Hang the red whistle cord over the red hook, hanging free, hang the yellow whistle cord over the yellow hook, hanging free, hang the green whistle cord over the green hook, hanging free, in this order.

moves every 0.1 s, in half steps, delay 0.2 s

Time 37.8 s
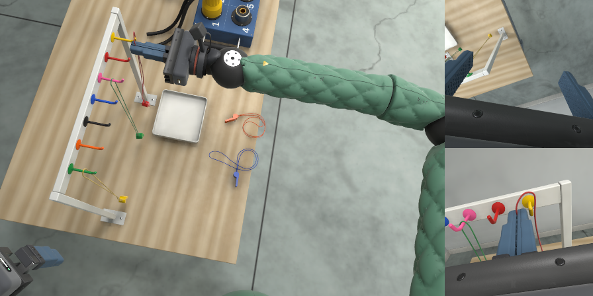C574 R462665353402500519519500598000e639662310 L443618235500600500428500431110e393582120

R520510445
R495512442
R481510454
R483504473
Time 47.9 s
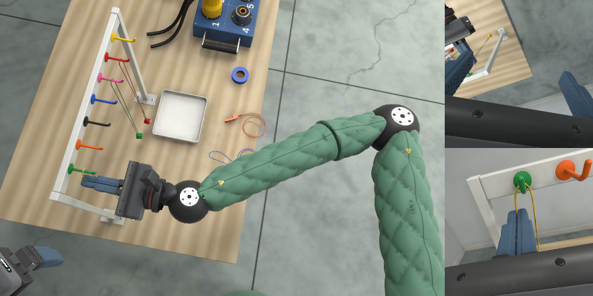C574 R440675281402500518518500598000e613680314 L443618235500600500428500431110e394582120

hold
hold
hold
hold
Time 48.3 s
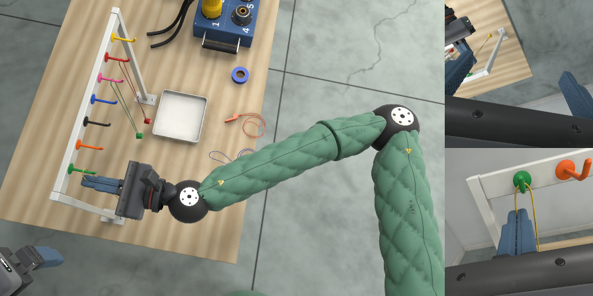C574 R440675281402500518518500598000e613680314 L443618235500600500428500431110e394582120

hold
hold
hold
R504486495
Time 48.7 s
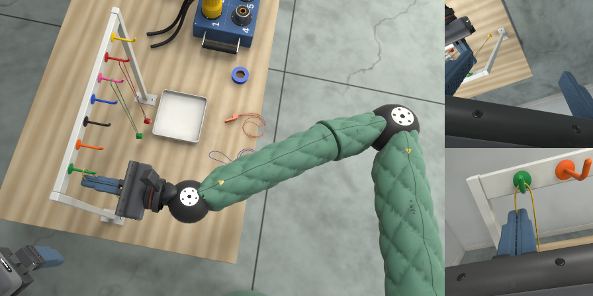C574 R440675281402500518518500598000e613680314 L443618235500600500428500431110e394582120

R507476493501502498500
R510466493
R513460489
R514460491
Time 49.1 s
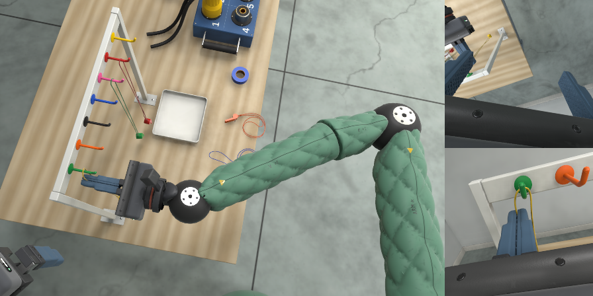C574 R441673281402500519519500598000e613679314 L443618235500600500428500431110e394582120

R515464493
R519476494
R526490492
R534496490
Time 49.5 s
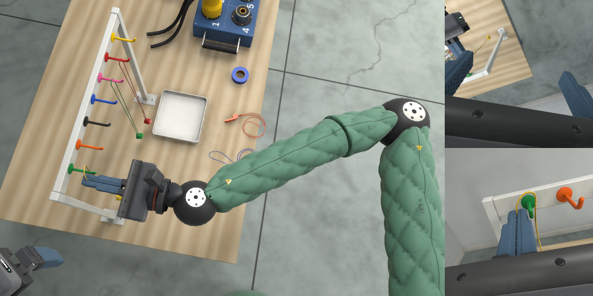C574 R444665280402500519519499598000e615673315 L443618235500600500428500431110e394582120

R541496490
R550496496
R555498510
R558500532
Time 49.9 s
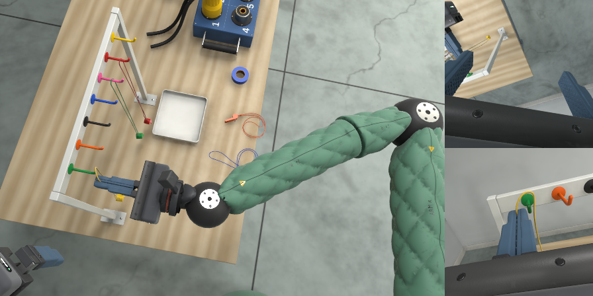C574 R450665279402500519519499598000e622672314 L443618235500600500428500431110e394582120

R553500556
R545500572
R535502577
R527504579
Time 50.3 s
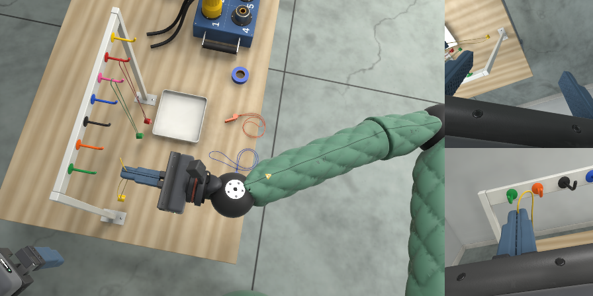C574 R463665286402500519519499598000e638669310 L443618235500600500428500431110e394582120

R522502582
R518500584
R516500583
R512500585500500500500
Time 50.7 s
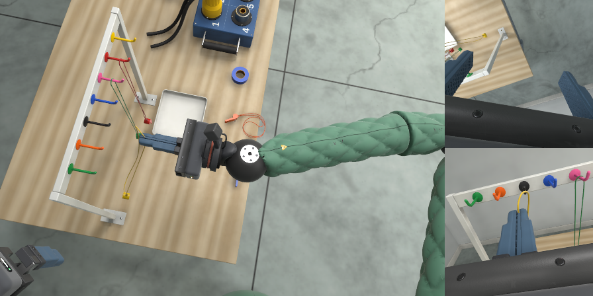C574 R470666304402500519519500598000e649667305 L443618235500600500428500431110e393582120

R510500586
R505500585
R501500584
R496500584
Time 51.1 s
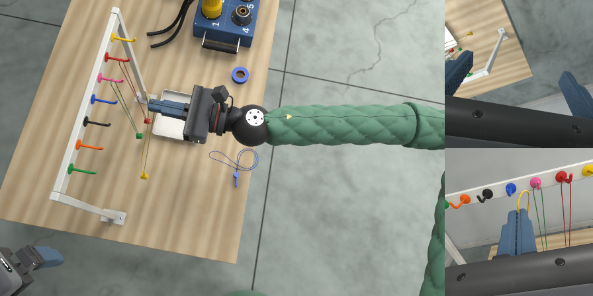C574 R472667320402500518518500598000e653666304 L443618235500600500428500431110e393582120

R494500580
R490498572
R489498556
R490496535
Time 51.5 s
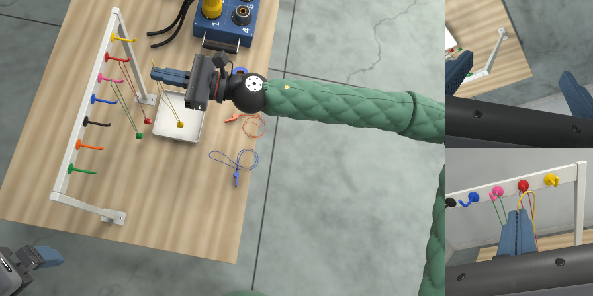C574 R472668341402500518518500598000e650665305 L443618235500600500428500431110e393582120

R493496520
hold
R498496499
hold
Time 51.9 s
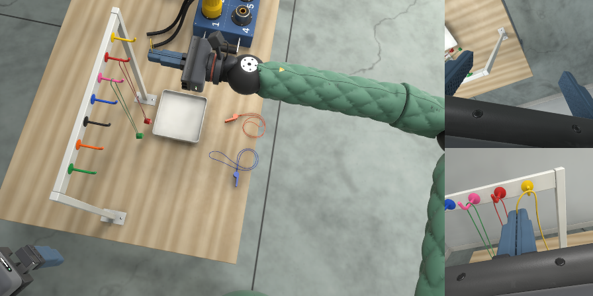C574 R470668351402500518518500598000e647665307 L443618235500600500428500431110e393582120

hold
hold
hold
hold
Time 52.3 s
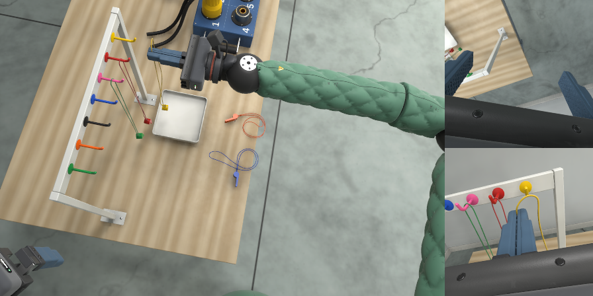C574 R470668351402500519519500598000e646665307 L443618235500600500428500431110e393582120

hold
hold
hold
hold
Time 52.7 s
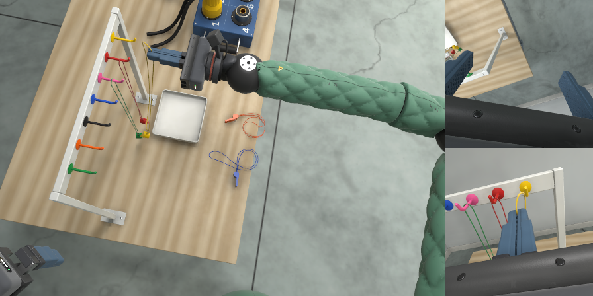C574 R470668351402500519519500598000e646665307 L443618235500600500428500431110e393582120

hold
hold
hold
hold
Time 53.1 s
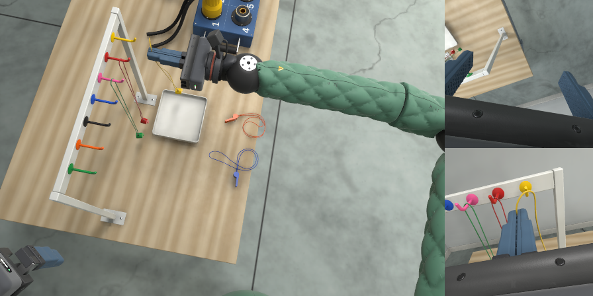C574 R470668351402500519519500598000e646665307 L443618235500600500428500431110e393582120

hold
hold
hold
hold
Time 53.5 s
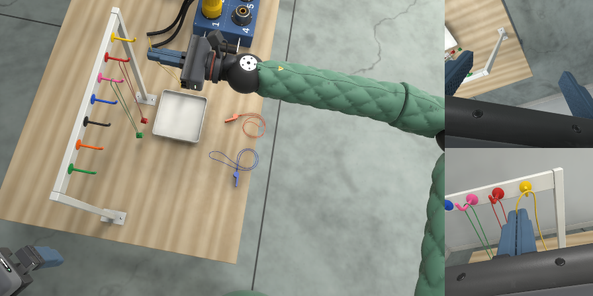C574 R470668351402500519519500598000e646665307 L443618235500600500428500431110e393582120

hold
hold
hold
hold
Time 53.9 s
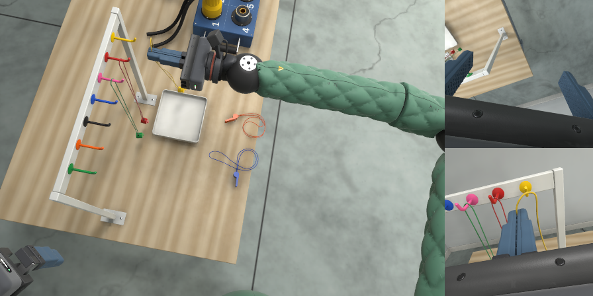C574 R470668351402500519519500598000e646665307 L443618235500600500428500431110e393582120

hold
hold
R490492497
R478488499499498502500
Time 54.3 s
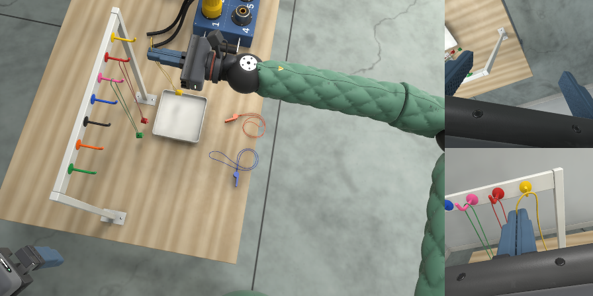C574 R470668351402500519519500598000e646665307 L443618235500600500428500431110e393582120

R466490500
R460494504500500500500
R459496502
R466496503
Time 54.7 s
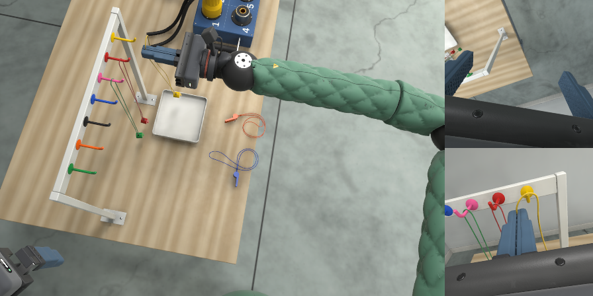C574 R466667352402500518518500598000e642665309 L443618235500600500428500431110e393582120

R473504500
R479512502
R480520503
R482522504
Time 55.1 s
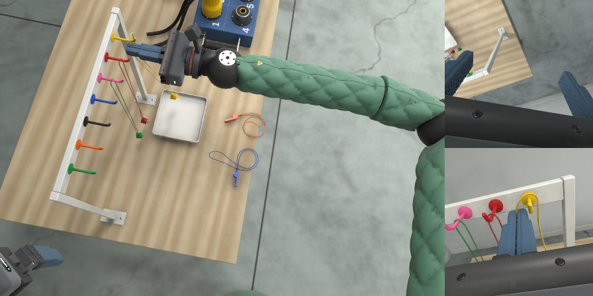C574 R458667353402500518518500598000e635665311 L443618235500600500428500431110e393582120

R489522505
R495516504
R498508499
hold
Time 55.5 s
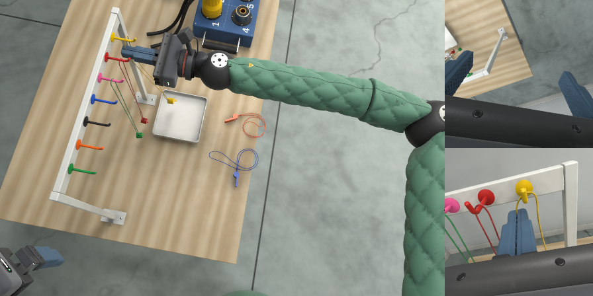C574 R455672355402500518518500598000e631670312 L443618235500600500428500431110e393582120

hold
hold
hold
hold
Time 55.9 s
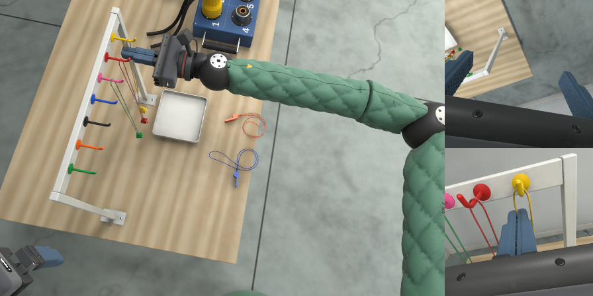C574 R454674355402500518518500598000e631672312 L443618235500600500428500431110e393582120

hold
hold
R501496496500500500513
hold
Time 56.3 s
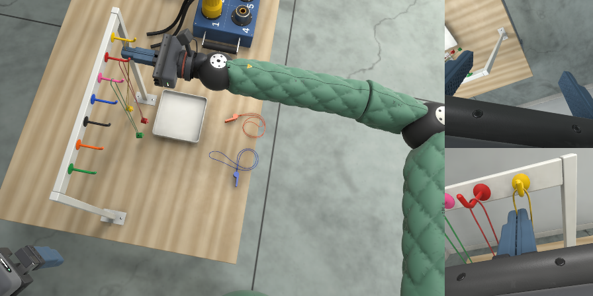C574 R454674355402500518518500598000e631672312 L443618235500600500428500431110e393582120

hold
hold
R500496497
hold
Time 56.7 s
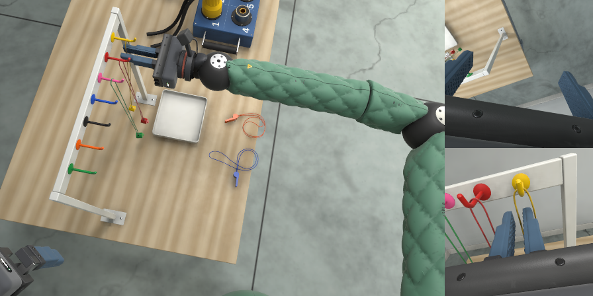C574 R454674355402500518518500598013e631672311 L443618235500600500428500431110e393582120

hold
hold
hold
R506496495
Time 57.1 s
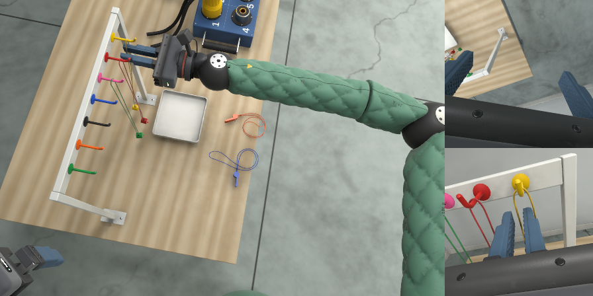C574 R454674355402500518518500598013e631672312 L443618235500600500428500431110e393582120

R513496492
R524496490
R533494485
R537494473
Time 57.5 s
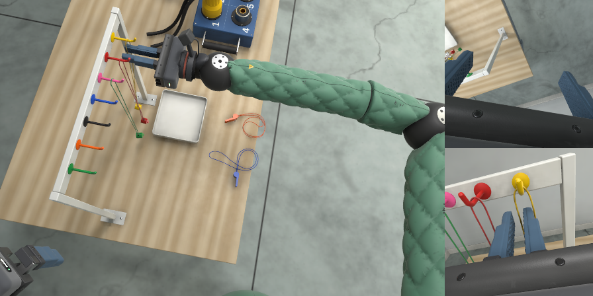C574 R455674355402500518518500598013e632672311 L443618235500600500428500431110e393582120

R534494453
R518496427
R501496410
R488496410503500500500
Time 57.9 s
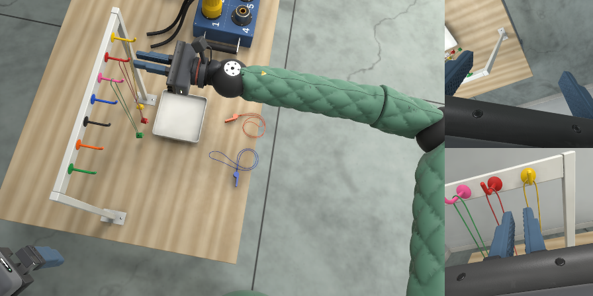C574 R463674350402500518518500598013e640672309 L443618235500600500428500431110e393582120

R484498427
R486498448500500500500
R491496469
R496496482
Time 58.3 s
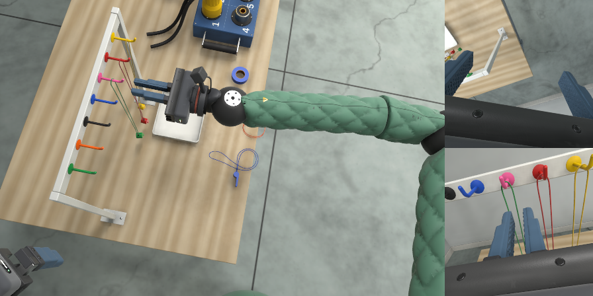C574 R461674332402500518518499598013e641672308 L443618235500600500428500431110e393582120

hold
hold
hold
hold
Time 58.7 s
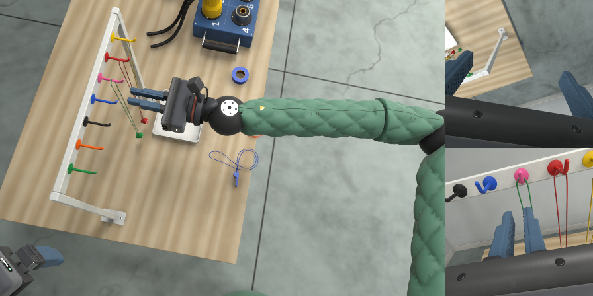C574 R460674328402500518518500598013e641673308 L443618235500600500428500431110e393582120

hold
hold
hold
hold
